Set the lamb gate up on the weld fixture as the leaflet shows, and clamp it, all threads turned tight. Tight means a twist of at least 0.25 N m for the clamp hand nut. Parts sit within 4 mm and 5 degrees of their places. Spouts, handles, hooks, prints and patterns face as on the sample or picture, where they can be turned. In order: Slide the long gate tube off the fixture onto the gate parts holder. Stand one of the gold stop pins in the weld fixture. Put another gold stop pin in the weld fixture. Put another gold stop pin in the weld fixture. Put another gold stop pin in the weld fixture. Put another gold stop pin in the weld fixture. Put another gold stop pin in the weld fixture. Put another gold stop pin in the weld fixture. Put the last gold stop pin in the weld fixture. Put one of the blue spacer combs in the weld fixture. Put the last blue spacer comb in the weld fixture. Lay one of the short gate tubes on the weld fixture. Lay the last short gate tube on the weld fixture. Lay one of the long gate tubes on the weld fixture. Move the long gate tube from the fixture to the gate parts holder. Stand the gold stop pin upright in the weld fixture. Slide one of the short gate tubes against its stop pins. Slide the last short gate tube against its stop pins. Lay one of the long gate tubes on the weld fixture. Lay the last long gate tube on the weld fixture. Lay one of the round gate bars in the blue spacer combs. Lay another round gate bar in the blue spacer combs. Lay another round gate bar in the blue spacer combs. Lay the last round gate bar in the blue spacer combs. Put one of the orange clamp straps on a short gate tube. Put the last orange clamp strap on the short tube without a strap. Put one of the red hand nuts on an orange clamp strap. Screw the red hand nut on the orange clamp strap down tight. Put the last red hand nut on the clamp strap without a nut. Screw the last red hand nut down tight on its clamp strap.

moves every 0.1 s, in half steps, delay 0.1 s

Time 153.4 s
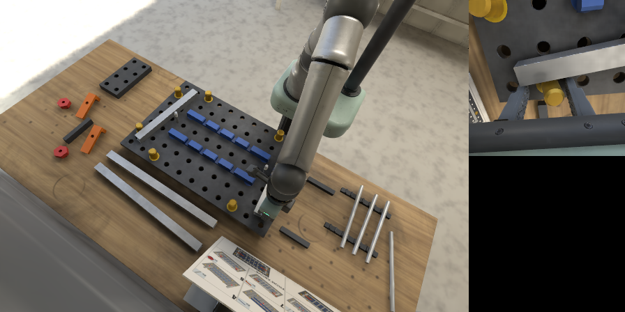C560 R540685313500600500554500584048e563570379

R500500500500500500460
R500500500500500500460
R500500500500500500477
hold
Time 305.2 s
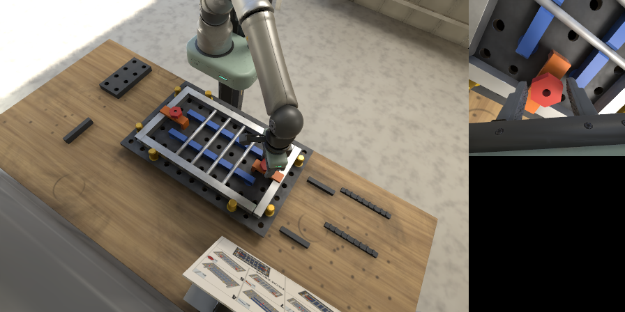C560 R537676344498600502469498595052e508583422

R500500500502394499500e468504488
R500500500502396499500
R498500500502396499500
R500500500502396499500
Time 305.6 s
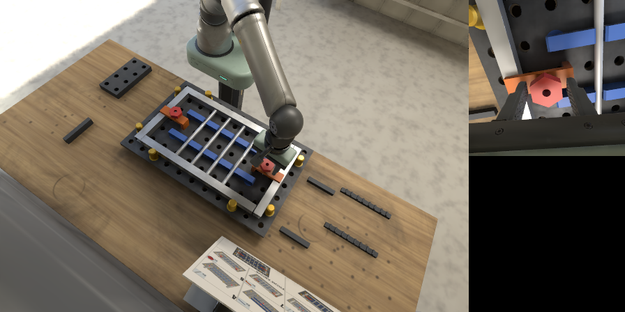C560 R537676344498600502410497544052e502584419

R500500500502396499500
R500500500502394499500
R500500500502394499500
R500500500502396499500
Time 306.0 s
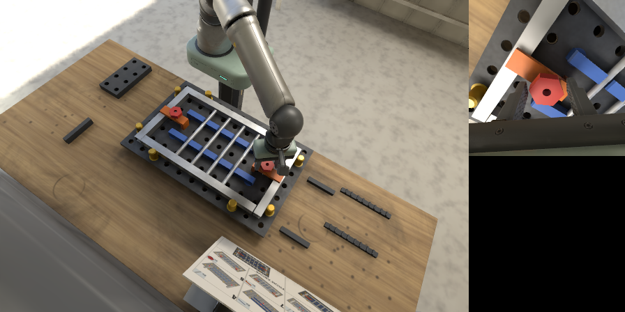C560 R537675344498600501406498465052e497586417

R500500500502396499500
R500502500502394499500e470516487
R500500500502396499500
R500500500502396499500
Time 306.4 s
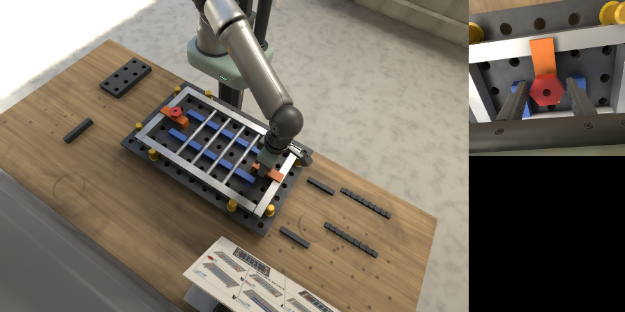C560 R537676344498600502460501408052e491589415

R502500500502394499500
R500500500502396499500
R500502502502396499500
R500500500502396499500
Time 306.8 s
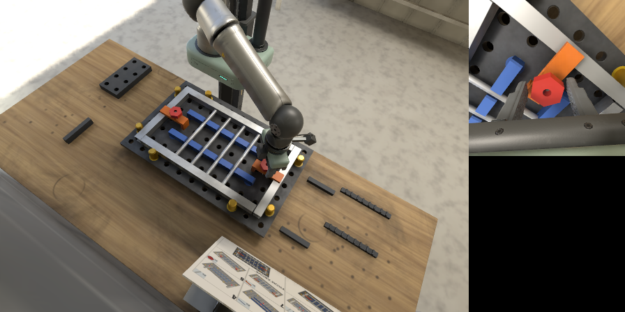C560 R537676344498600502539502408052e486592413

R500500500502396499500e476522488
R500500500502420499500
R500500500500462498500
hold
